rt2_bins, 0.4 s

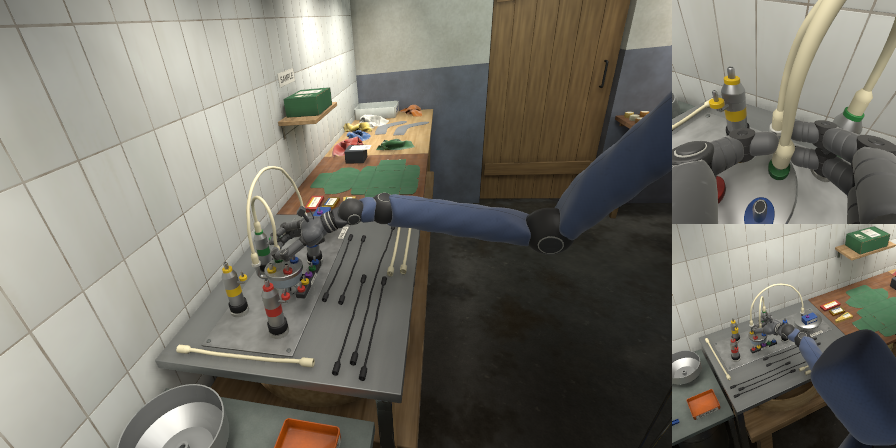R 999 -675 143, 93 -10 -35, -8 -99 7, 9, tips 0 -17 157, 15 13 158, -15 18 159. Base. Camera 882 290 701, -7 -88 -47, -98 15 -12

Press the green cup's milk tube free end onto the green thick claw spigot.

0 128 128 121 130 126 128 255 128 128 128 128 128 128 128 128 128 128 128 128
